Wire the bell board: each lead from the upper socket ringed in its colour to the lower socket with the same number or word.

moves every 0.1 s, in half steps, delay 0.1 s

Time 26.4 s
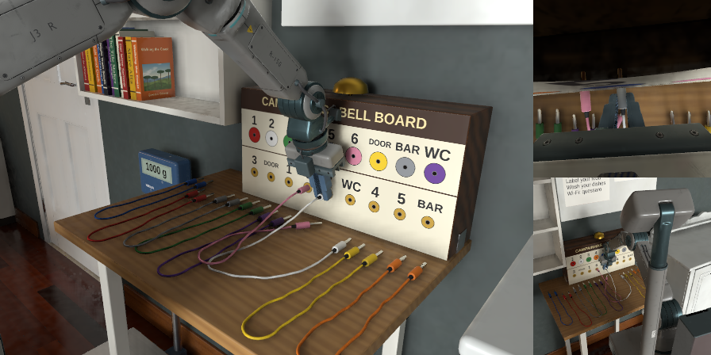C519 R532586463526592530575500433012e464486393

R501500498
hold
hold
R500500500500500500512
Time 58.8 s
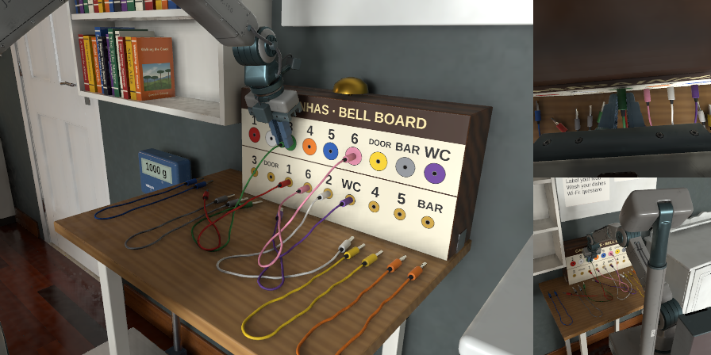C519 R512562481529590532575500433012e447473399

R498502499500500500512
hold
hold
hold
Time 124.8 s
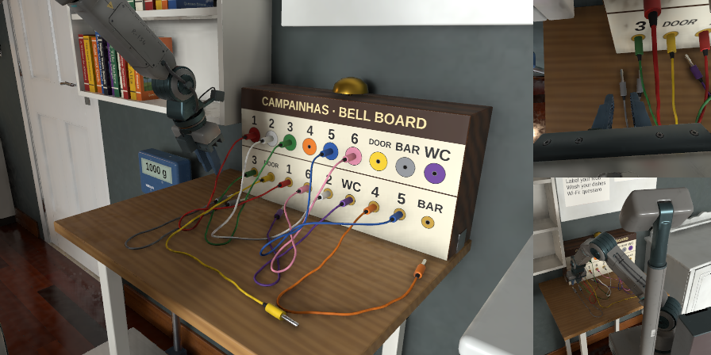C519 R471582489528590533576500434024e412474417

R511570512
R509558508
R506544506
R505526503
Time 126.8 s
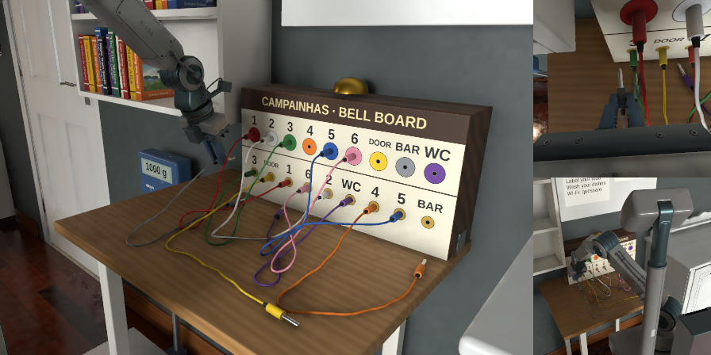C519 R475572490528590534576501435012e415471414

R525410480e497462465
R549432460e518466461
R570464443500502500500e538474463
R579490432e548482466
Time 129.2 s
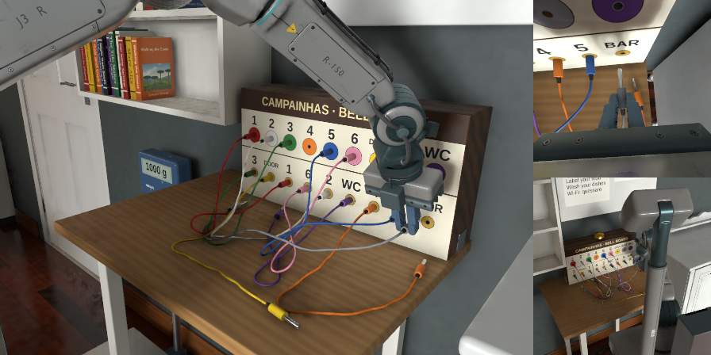C519 R564585417529590533575500433012e475487376

R512510515
hold
hold
hold
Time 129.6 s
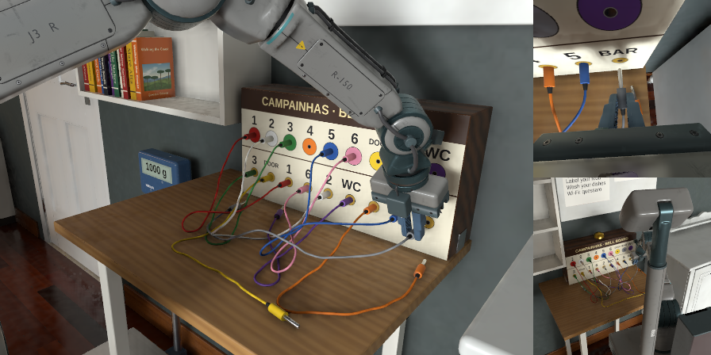C519 R566586418529590533575500433012e476490377

R505498503
R511498509499500502500
R513498513
R514498516
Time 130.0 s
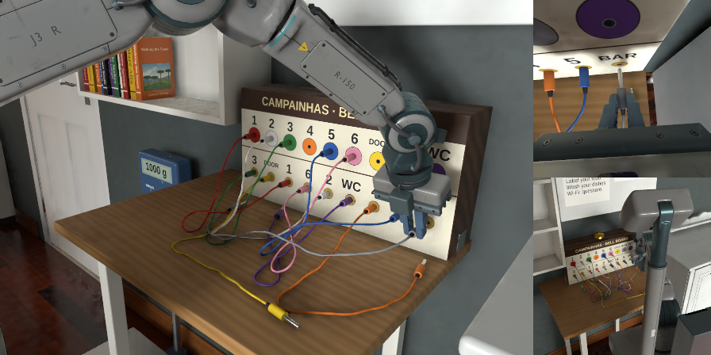C519 R567586420528590532575500433012e477493378

R515500517
R518500521
R519502522
R521500523
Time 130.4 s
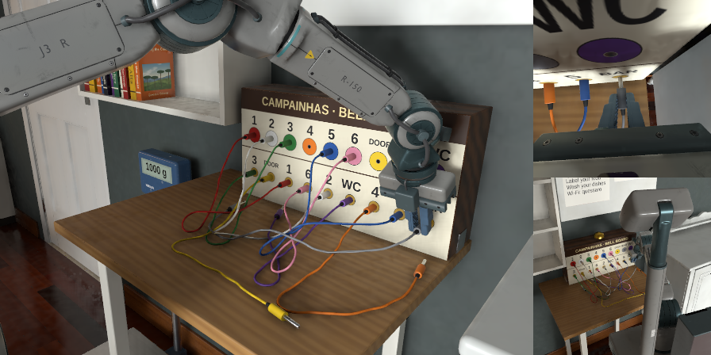C519 R571586424528591532575500433012e478498380

R522500526
R527500529
R518500521
R512500515
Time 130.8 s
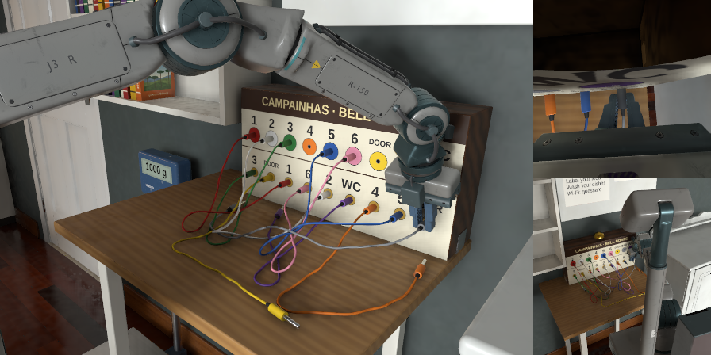C519 R573585426527591531575501433012e479503382

R506500506
R500500500
R497500498
R498500499
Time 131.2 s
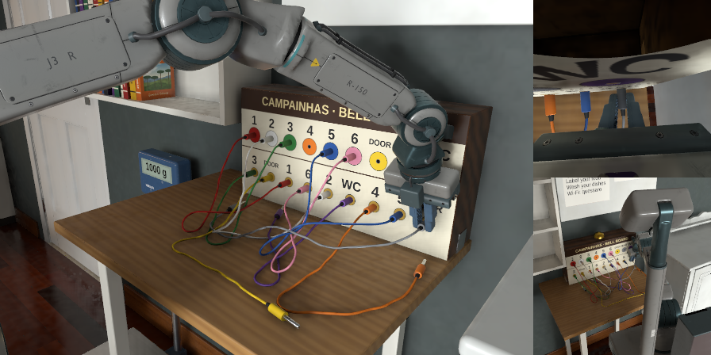C519 R573585426529590532574500433012e479501381

hold
hold
R497500501500500500512
hold
hold
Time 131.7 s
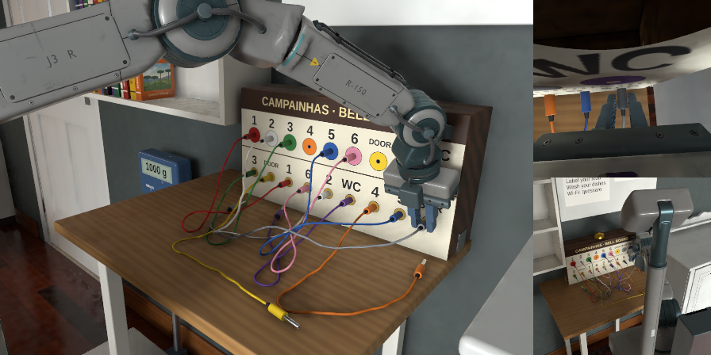C519 R573586426529590532574500433024e479501381

R501500498
R499492494
R492474490
R475452494
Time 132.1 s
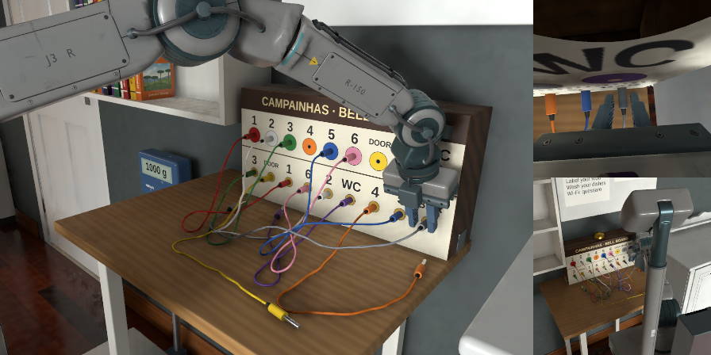C519 R572585426529590532574500433024e478500381

R457434504500496500500
R443428518500490500500
R433430533500486500500
R427434543500482500500e450436511
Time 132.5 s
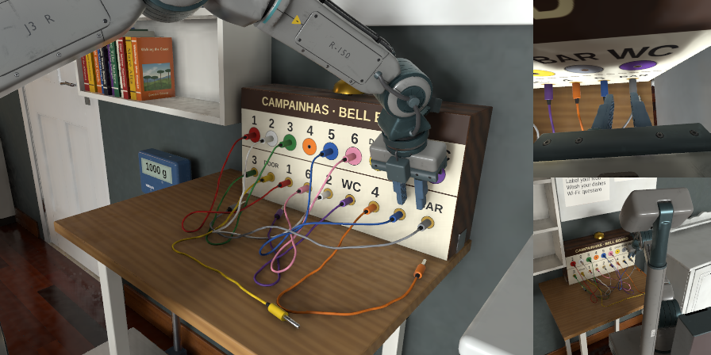C519 R564572426528590533577500436024e472486380

R424436549499478502500
R421442549499476502500
R418450550500476500500
R412466555500474500500
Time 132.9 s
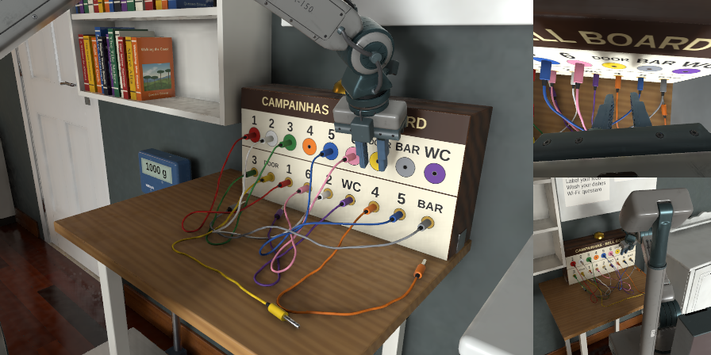C519 R548559436522590537586500448024e461472382

R410486559500474500500
R407500559502474501500
R407504559501474503500
R413520554499474502500
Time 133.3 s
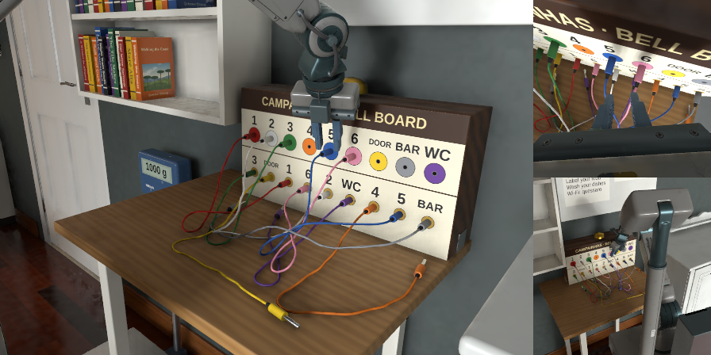C519 R528555449515590541594500466024e452465382

R424546549500476500500
R441570536500480500500
R460584525500482500500
R473580516500486500500e523532520
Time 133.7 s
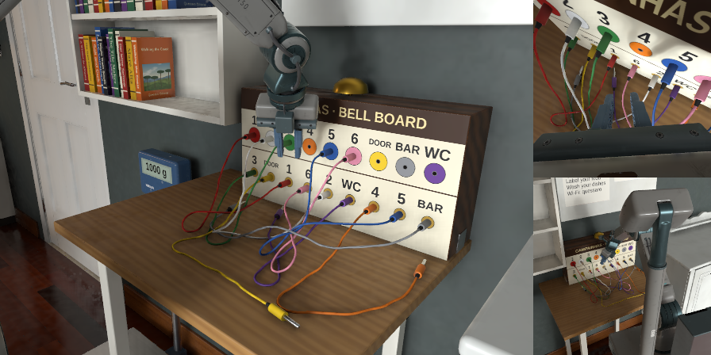C519 R511563459508590543599500483024e451465386

R485558509502492501500e516526515
R490532505502496501500e510516506
Re506506502
R500502500
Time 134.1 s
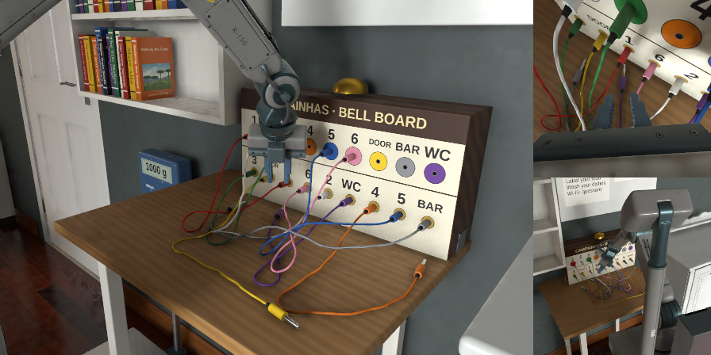C519 R507577462504590544600500491024e455471389

hold
hold
R501514498
R500530500500498500500
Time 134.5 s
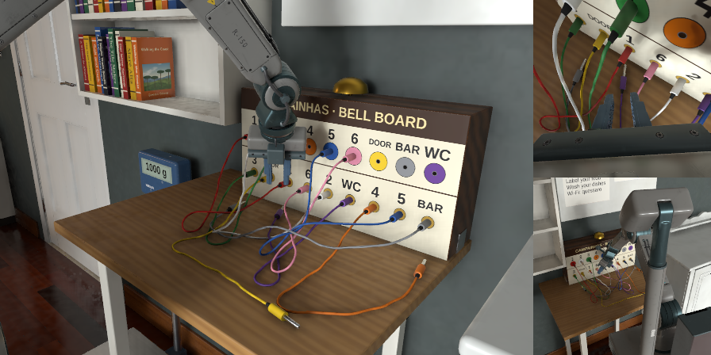C519 R507577462504590544600500491024e455472389

R501546506
R503554514500498500500
R501558520
R502556523
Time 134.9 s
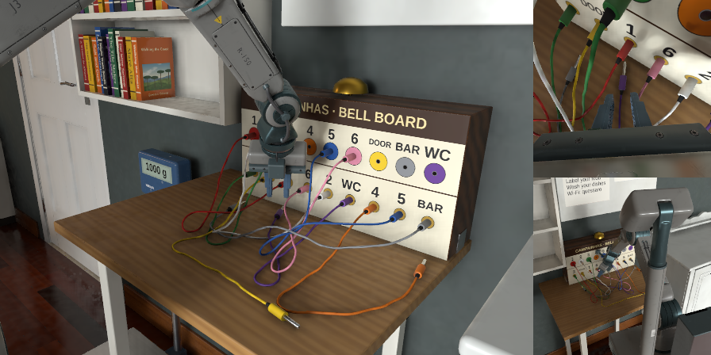C519 R508588464503590543600500492024e460479392

R502550523
R501540520
R501530517
R501524513
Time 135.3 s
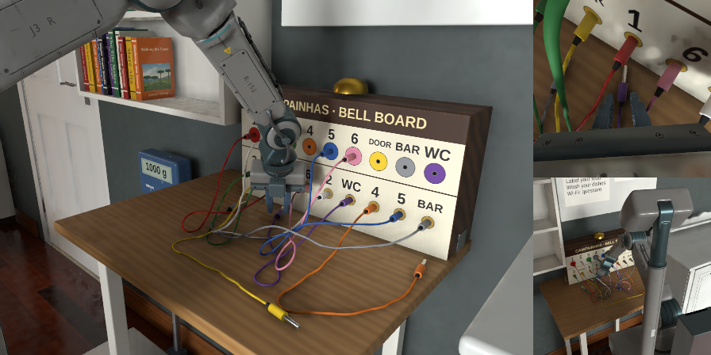C519 R508598469503590543600500492024e462487396

R502514508
hold
hold
R500502500500498500476
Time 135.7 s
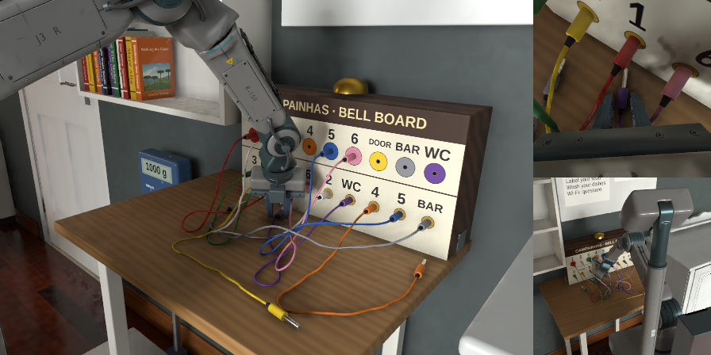C519 R508600470503590543600500492024e463489397

hold
hold
hold
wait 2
R502486497
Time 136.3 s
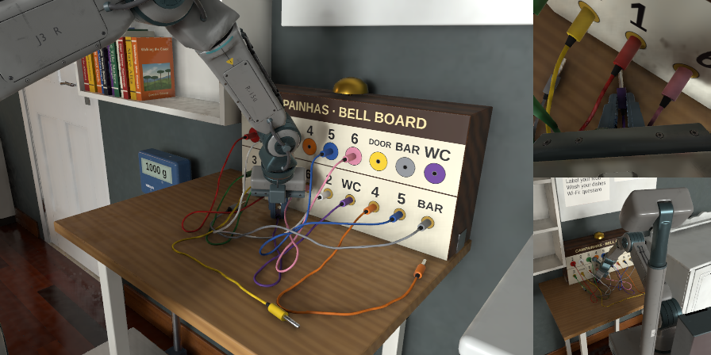C519 R508600470503590543600500493012e463489397

R505468489
R511452469
R512442455500502500500
R511424464500508500500
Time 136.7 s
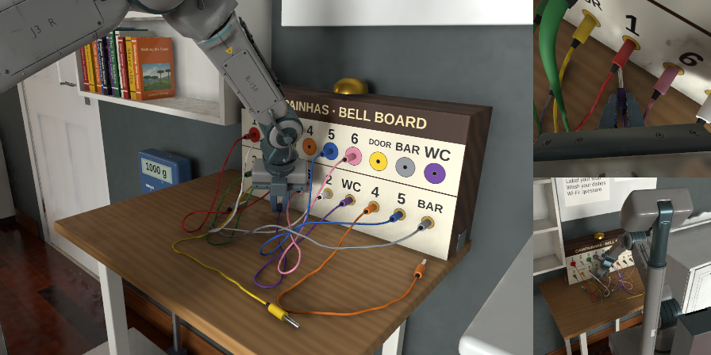C519 R510593466503590543600500493012e462481392

R506406483500512500500
R508398491500516500500
R511398490500520500500
R517398485499522502500
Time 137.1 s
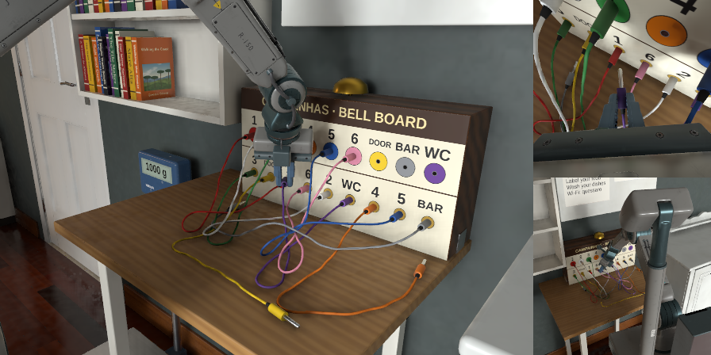C519 R511572461508590543598500482012e453468388

R523404479497524501500e452458493
R542430460498526499500e470472491
R562460445500526500500e495488485
R576482433500526500500
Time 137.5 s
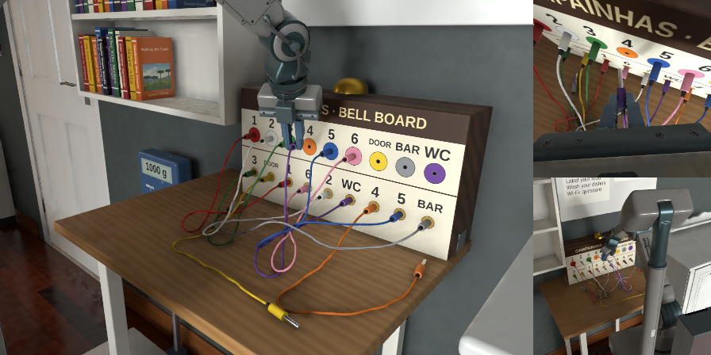C519 R518555455516590540593500464012e447462385

R579496429500526500500
R576502430500526500500
R577504428500526500500
R577508428500524500500
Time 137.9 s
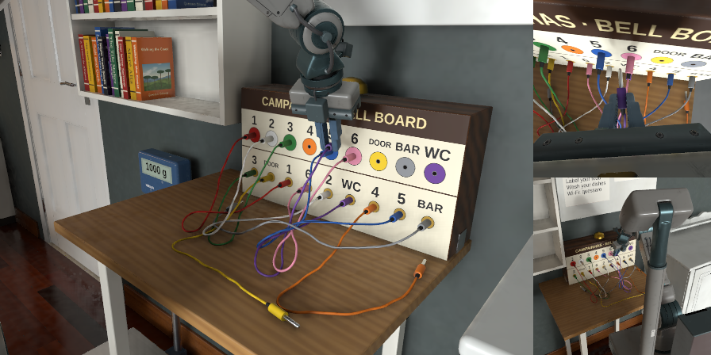C519 R533553441522590537586500449012e451463382

R576512430501520498500
R574518429499516497500
R576518430498514499500
R574522440
